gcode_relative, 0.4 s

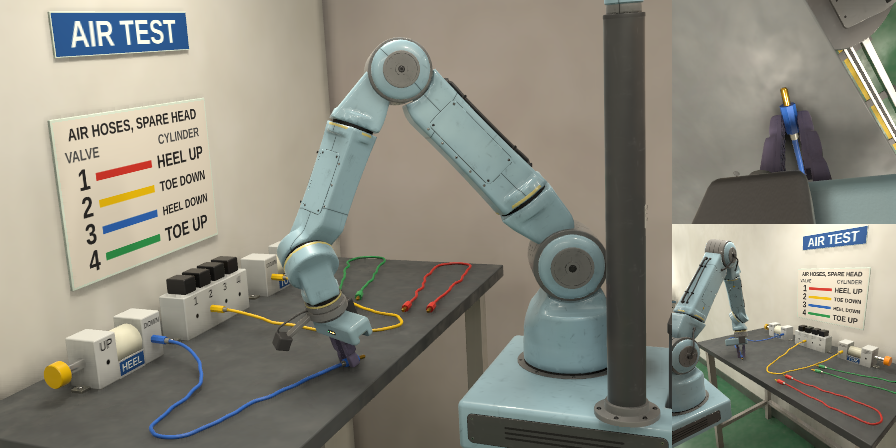R 398 151 836, -13 -29 -95, -90 43 -1, 13. Base. Camera -247 1396 1346, 45 -87 -20, -89 -45 -7

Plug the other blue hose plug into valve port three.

G91 G1 X7.7 Y-3.6 Z30.8 A-0.1 B0.1 C6.7 S0.0
